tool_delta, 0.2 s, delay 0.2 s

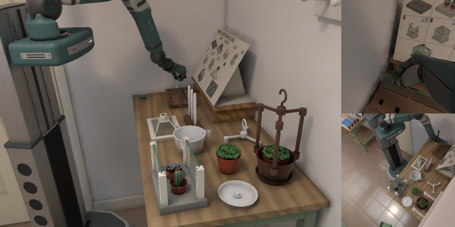R 10 547 1575, -10 81 57, 99 6 9, 0, tips 15 42 125, 24 55 125, 6 55 125. Base. Camera 652, -2 43 90, 100 5 0

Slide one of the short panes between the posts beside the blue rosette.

R526506459499501501500t501513495i498493497m500494497 B500500500
